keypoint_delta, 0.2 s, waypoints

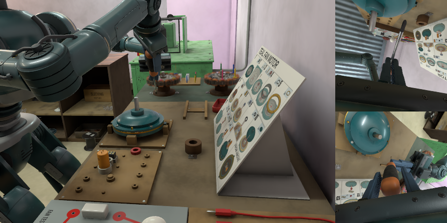R -53 153 809, 0 82 57, -51 -49 71, 46. L -54 206 856, -1 26 -97, 100 0 -1, 4. Base. Camera 386, -2 36 93, 100 5 0

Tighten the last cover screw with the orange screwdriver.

R500464474499500501499500501 L500500500495499500504499500 B500500500
